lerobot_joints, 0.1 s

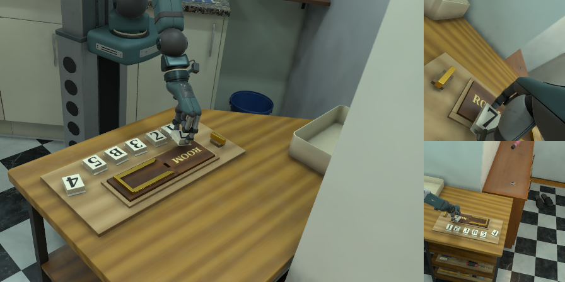R joints 39 27 115 -1 -13, 496 -345 65, -4 -14 -99, 87 -48 3, 29, tips 15 15 124, 15 72 126, 6 45 63. Torso joints 558. Camera 913 -1145 660, -32 77 -56, 88 46 14
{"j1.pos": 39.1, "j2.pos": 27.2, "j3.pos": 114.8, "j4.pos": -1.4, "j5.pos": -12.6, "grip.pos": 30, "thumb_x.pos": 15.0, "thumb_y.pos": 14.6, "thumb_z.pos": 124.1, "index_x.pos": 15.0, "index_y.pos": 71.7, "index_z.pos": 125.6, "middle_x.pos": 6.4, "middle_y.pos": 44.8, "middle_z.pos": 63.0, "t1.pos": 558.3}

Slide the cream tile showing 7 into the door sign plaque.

{"j1.pos": 40.5, "j2.pos": 31.3, "j3.pos": 107.5, "j4.pos": 1.3, "j5.pos": -18.8, "grip.pos": 14, "thumb_x.pos": 15.9, "thumb_y.pos": 23.6, "thumb_z.pos": 123.1, "index_x.pos": 16.0, "index_y.pos": 62.8, "index_z.pos": 123.7, "middle_x.pos": 6.4, "middle_y.pos": 44.3, "middle_z.pos": 63.3, "t1.pos": 558.3}
